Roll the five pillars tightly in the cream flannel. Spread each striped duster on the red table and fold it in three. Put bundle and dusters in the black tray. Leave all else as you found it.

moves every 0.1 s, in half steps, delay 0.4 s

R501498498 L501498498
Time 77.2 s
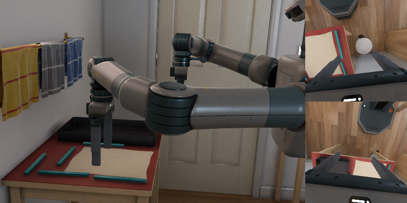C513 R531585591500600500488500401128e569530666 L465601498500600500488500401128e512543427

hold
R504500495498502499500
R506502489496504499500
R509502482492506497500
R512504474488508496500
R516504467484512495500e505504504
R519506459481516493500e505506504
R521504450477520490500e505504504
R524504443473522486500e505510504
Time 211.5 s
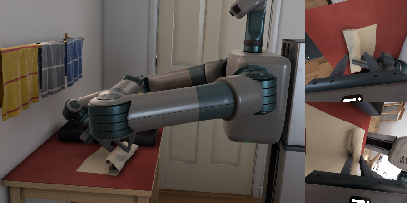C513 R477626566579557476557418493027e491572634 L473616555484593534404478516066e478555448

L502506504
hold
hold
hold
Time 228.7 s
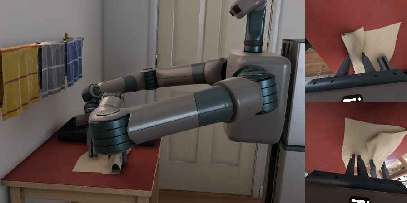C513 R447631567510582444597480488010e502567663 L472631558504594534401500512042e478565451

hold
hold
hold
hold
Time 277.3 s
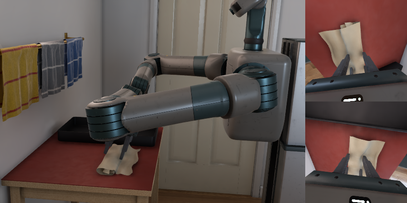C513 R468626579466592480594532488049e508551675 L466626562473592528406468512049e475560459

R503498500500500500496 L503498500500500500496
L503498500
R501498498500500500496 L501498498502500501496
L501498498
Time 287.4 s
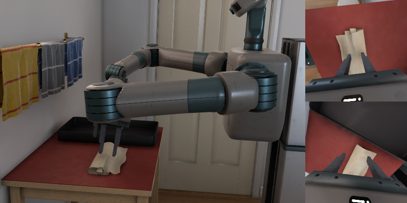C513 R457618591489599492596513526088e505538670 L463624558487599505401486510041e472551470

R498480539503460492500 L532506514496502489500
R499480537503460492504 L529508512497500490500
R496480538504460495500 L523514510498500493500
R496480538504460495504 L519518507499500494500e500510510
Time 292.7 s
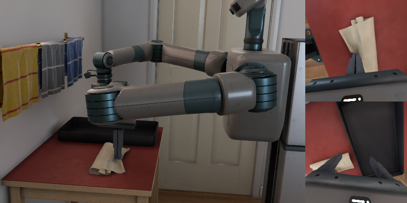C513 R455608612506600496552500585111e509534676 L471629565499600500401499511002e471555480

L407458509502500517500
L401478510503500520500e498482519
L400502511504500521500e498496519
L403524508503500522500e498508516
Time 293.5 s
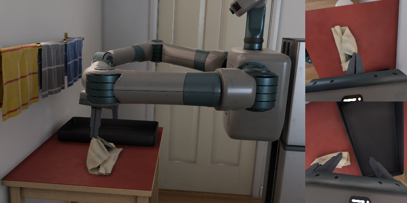C513 R455608612506600496552500585111e509533676 L445611568488599501401488511002e470543483

L456572504
L470558502503500510500
L486536499
hold
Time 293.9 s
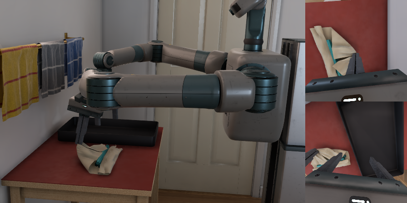C513 R455608612506600496552500585111e509534676 L431620569478598502403478511002e470547486

hold
hold
hold
hold
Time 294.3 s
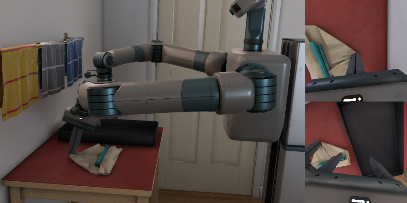C513 R455608612506600496552500585111e509534676 L424630570473596503404473511002e470554488

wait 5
R499504484498506499488 L501498498503502500500
R498508470495512496467 L501498498506502499500
R494516452493520492500e475512470 L501498498511504499500
R491520440492526491480e468512460 L501500498514504498500
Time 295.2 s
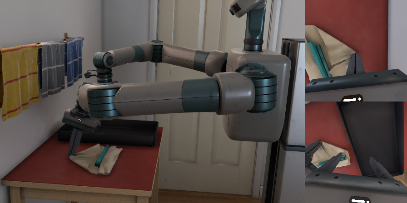C513 R455608612506600496552500585111e509534676 L424631570473596504405472511002e470555487

R490522431490528490500 L501498498517504498500
R491524427490530490480 L503498500518504496500
R491524427490530490500 L501498498518504496500
R491524427489532489485 L503498500518506496500
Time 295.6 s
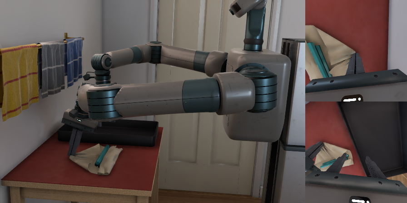C513 R454610608508599493559501581064e508535674 L424631570473596507404473511002e470555486

R491524427489532489500 L501498498517506498500
R491526427487534490489 L501498498517504498500
R491526427486536492500e479534466 L503498500518504496500
R492528425485536491488e485530473 L503498500518504496500
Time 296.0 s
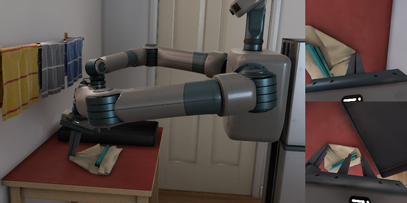C513 R452614596513598486571501570025e502538667 L424631570476595517404474511002e471557480

R491528427485538491500e487534475 L503498500518506496500e508516471
R493532431486536492500e488540476 L501498498517506498500
R494540445489526494500e490540477 L501496498518504496500
R497550462492516497500e495542484 L503496500517504498500
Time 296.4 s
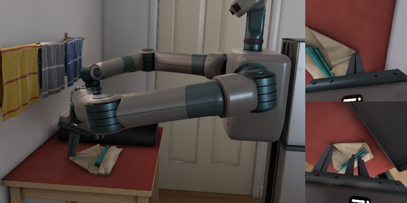C513 R450619584515596476584500554000e499543662 L424631570478594527404474511002e472560474

R499550479e497534488 L503498500515504497500
R501542488 L503498500511504499500
R501524496
R501510498
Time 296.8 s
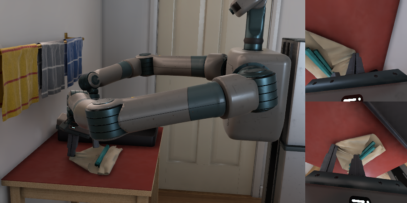C513 R448626573514593466593499537000e496550657 L424631570481590538404475511002e474563467

hold
hold
hold
hold
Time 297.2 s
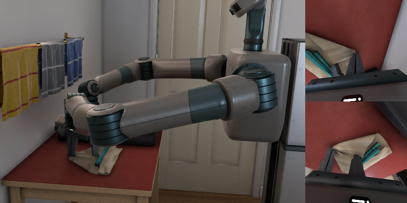C513 R448632571514593465593499536000e496553656 L424631570483589543404476511002e474565465

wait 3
R497498508500500503500
R490498513500498503500
R483498522502496504500
R477500530502496504500
R474500533504496505500
R472500536504494505500
R472498536504494505500
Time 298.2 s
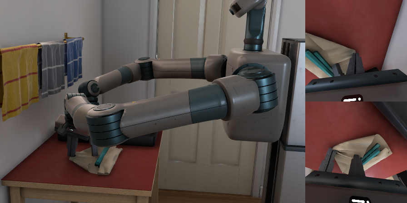C513 R447632572513593465593500537000e496553656 L425631570483589543404476512002e475565465

R472498536504494505500
R472498536504496505500
R472498536504496505500
R472500536504496508500
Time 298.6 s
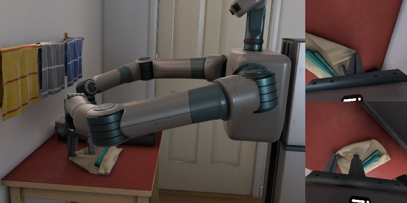C513 R443632577512594467592502539000e497553657 L425631570483589543404476512002e475565465

R471500538505494509500
R471500538506494512500
R471500538506496512500e497492498
R471500538507496513500
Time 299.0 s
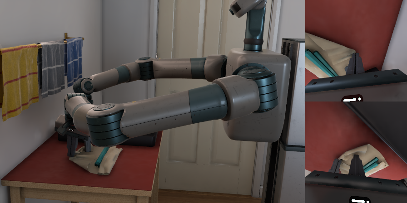C513 R438632584510595469591504542000e497553657 L425631570483589543404476512002e475565465

R471500538509496512500
R476500532505496509500
R482498524504496508500
R489498514 L500498500
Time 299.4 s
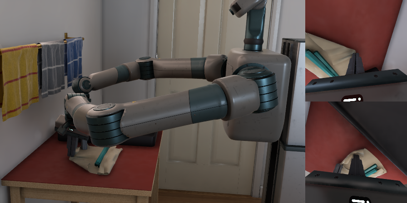C513 R433632590506596472589507545000e497553658 L425631570483589543404476511002e475565465

R495498506
R499498502502500501500
hold
hold
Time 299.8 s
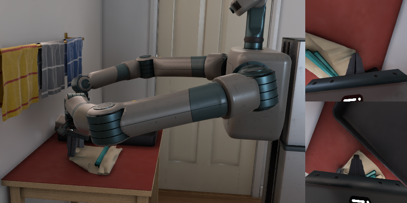C513 R429632595502597475587511547000e498551659 L425631570483589543404476512002e475564465

hold
hold
hold
hold
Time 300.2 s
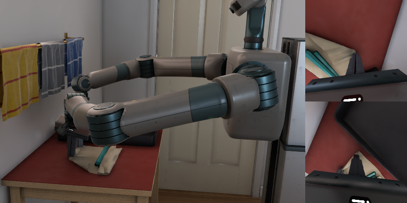C513 R428632596501597476587511548000e498551659 L424631570483589543404476512002e475564465

hold
R497500500500504503500 L500500500494498498510
R490500503501508506500 L496502499486496495513
R482500507501514511500 L489502501481496493500
R477498510503518515500 L483502502477496490503
R475498509502518517500 L478500503478496493500
R474500508503518515500 L475502503481496495500
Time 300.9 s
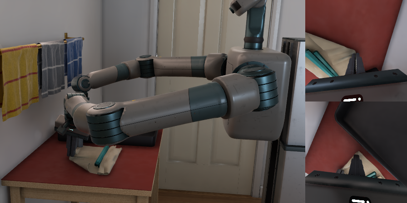C513 R427632596500597476588512547000e498551659 L424631570483589541404476511015e474564465

R472500506503518515500 L473500502486496499500
R472498506503518515500 L472498501490498503500
R474498508505516514500 L470498502494498505500
R477496507505514514500 L472494501494498508500
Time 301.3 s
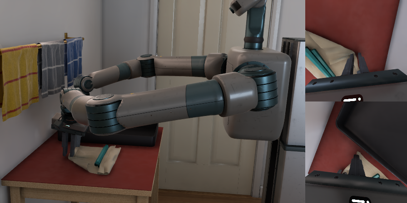C513 R424632597490597478590518539000e499550661 L421631570487594530402483512018e472561475

R482490507503510512500 L478488503497500508500
R488484506503506510500 L484480501498500509500
R494480505501504508500 L490478500501500508500
R497482500 L496478499
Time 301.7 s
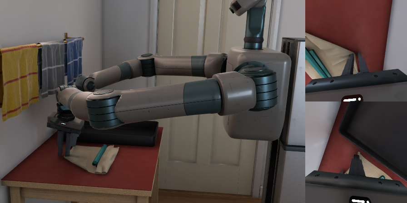C513 R419632599480596481592525530000e499550662 L416632571486596524402483511018e471559482

hold
hold
R501496498
hold
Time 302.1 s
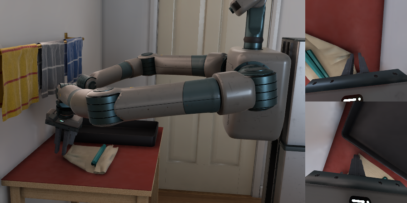C513 R417630600474595483592529527000e500549663 L413629571481595523403478511018e471557483

hold
hold
hold
hold
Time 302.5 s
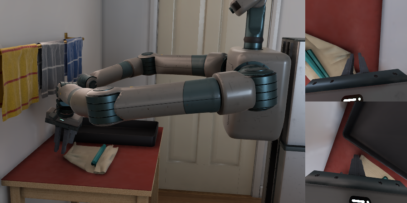C513 R416629600474595483592530527000e500548663 L413628571481595524403478511018e471557483

hold
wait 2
R508488503504492498510 L514494501498506499497
R514474508508486496524e495476494 L526490502498512496500
R523458513513476493500e495464494 L542486505498520493495
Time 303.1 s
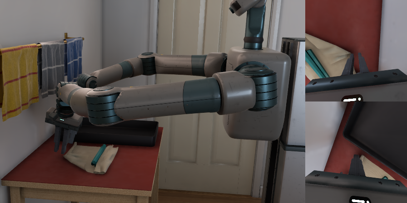C513 R416629600474595483592530527000e500548663 L413628571481595524403478511018e471557483

R529448518517470491516 L554484506497526490494e499492502
R537448518519466489500 L559486508497530488500e499490504
R544454519516464489515 L561490509495530486500e500494510
R549466518514462488500 L561496509497532485500
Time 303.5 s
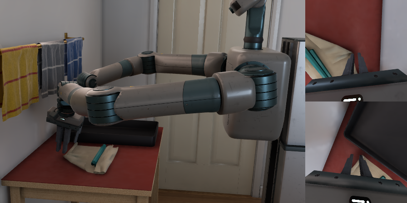C513 R417627601475596485591528532024e500547663 L415627571483596524403479515009e471556483

R552472518513460490516 L560500511498532486493
R554476519510460490500 L558502510499532484500
R555476517510458490516 L557506508499532484500
R555476517510458490500 L557506508499532484500
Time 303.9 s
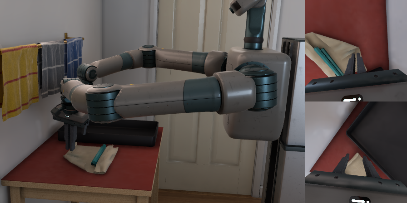C513 R423619604483598490584519551055e500539663 L424625573493597524406485531008e471555482

R555478517510460490516 L557508508499532484500
R555478517510460490500 L551516506499530489500
R555478517510462490507 L545524504499530492500
R546480513509466492500 L536528503498524496500
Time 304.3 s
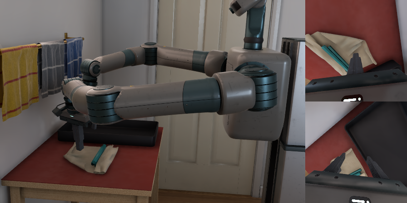C513 R432615607491599493570511570087e502536666 L434626575506597523413494548000e471556484

R534484511508474493500 L525526497498518499500
R521490506 L509516492500510500500
L493506482502506501500
R506498499501498498500 L479500471500502503500e501496486
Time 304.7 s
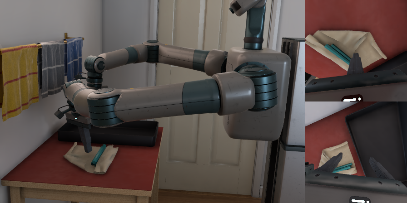C513 R441612610497600498553504585110e504534669 L442629576516597520422499563000e471559486

L471498462e501494483
L465498457500500503500e502492478
L463498456502500504500
L463498456501500506500
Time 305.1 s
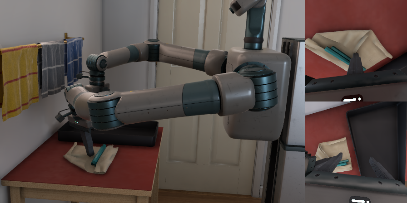C513 R444611611499600500545500589110e505533670 L443632575517597519426499568000e471561487

L463498456
L463498456499500504500
L464498455499500504500
L464498455501498506500
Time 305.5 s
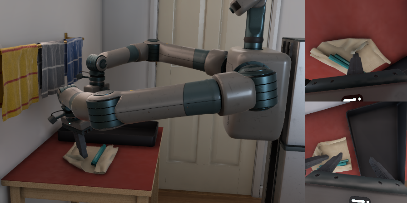C513 R444611611500600500545500589110e505532670 L436632567515597520427497568000e471560482

L461498455501498508500
L461498455501498511500
L461498455502498514500
L461496455502496514500
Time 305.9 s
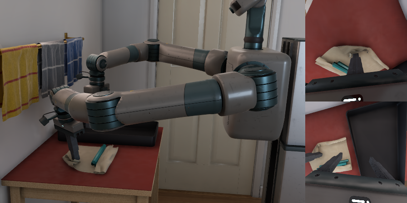C513 R444611611500600500545500589110e505532670 L430632561513597519427496568000e472559479

L463496456502496514500
L461498455502496514500
L463498456503496515500
L461498455503494515500e507496465
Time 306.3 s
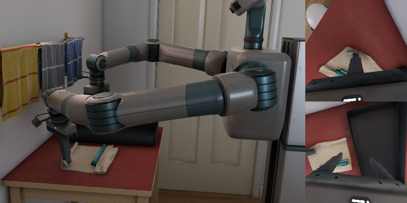C513 R444611611500600500545500589110e505532670 L423632553506598521426490567000e472559472

L461498455503492515500
L460496454502492514500
L462498458502492514500
L467498464500492513500
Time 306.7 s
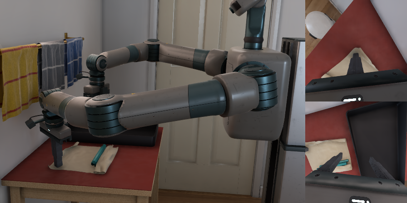C513 R444611611500600500545500589110e505532670 L417632546498598522425484565000e473559467

L477498474500494510500
L488498483501496506500
L495498491
hold
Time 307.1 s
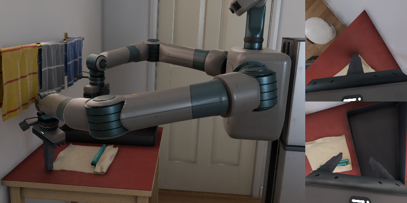C513 R444611611500600500545500589110e505532670 L410632539489597523424477561000e474558461

hold
hold
hold
hold
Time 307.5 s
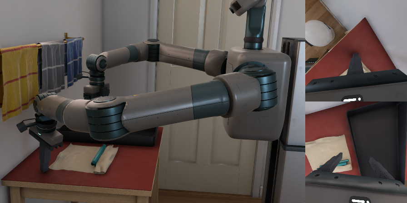C513 R444611611500600500545500589110e505532670 L408632537486596523424475559000e475559459

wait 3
R506502495500496500486 L509486502500496500510
R512504491500490500461 L516476502498494499509
R519510485500484500500 L524462501500490497500
R523514480500480500473e495504494 L533452503498486496500
R526516477500478500500 L539452502499482494500
R525516474500478500475 L544456501498482493504
R525516474500476500500 L554470499497480490500
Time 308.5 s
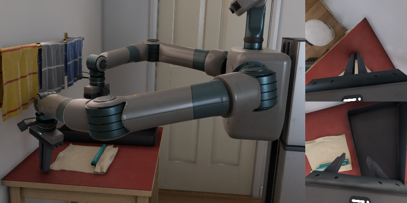C513 R444611610500600500543500590072e505533670 L408631537486596523423475558010e475558458

R527518475500476500480 L562482498497480490500e503486487
R524520478500478500500 L569492495497478488500e505490484
R522522479500480500500 L570494494497478488503
R517526481500484500500 L570496494497478488500
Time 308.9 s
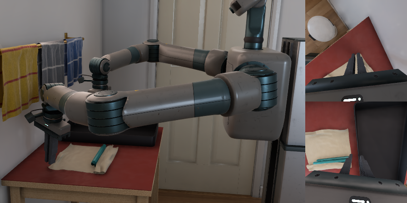C513 R448614607500600500532500595020e504533670 L414624537486597521417477551012e476554456

R514530485500488500500 L570496494496480489500
R511534489500490500500 L569496495496480489500
R507534491498492499500 L570496494496478489503
R506536492 L570496494497478488500
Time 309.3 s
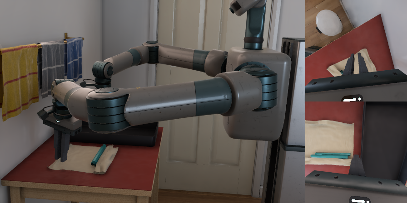C513 R452618603500600500518500598000e504536669 L426621536490598517409484539015e477551451

R504536495500496500500 L572496495497478488500
R504538498 L571496497497478488500e502496494
R503536500 L568496497496480489500
R503530500 L558496497496482489500
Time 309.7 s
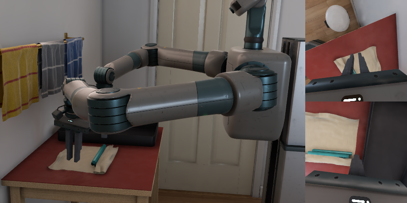C513 R453623601500600500513500599000e503538668 L436621536493599514405489530018e477551449

R501522498 L545496497496488492503
R501512498 L528496496499492494500
L514498498500496497500
hold
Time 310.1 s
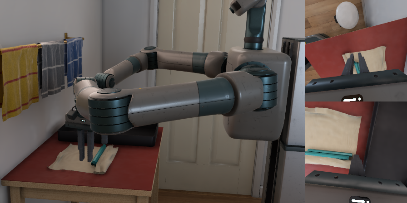C513 R454629600500600500511500599000e502542667 L447621535498599512402496517018e478551447

hold
hold
R502498501
hold
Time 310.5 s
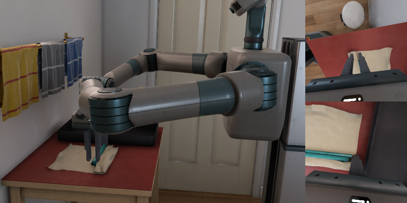C513 R454633600500600500511500599000e502544667 L453620534501599511401500511021e479550446

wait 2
R502498497
R502498494
R501498488e493494489
R501498486 L503498500
R499498484
R501498483
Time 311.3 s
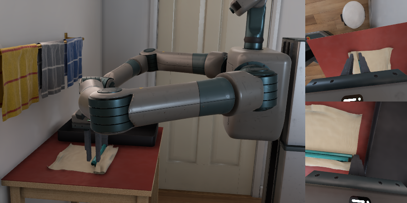C513 R454633600500600500511500599000e502544667 L453621534501599511401500511021e479551447

R499498482
R499498482
R501498483
R501498483
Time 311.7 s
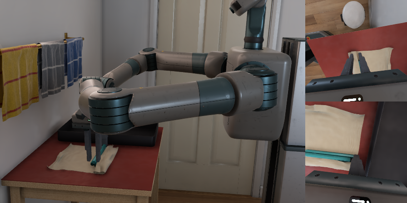C513 R454633598500600500511500599000e501543665 L453620534501599511401500511021e479550447

R501498486
R500498490
R502498494
hold
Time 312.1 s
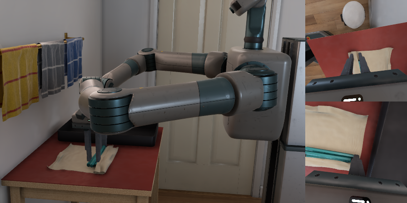C513 R453633595500600500511500599000e499543663 L453621534501599511401500511021e479550447

hold
hold
hold
hold
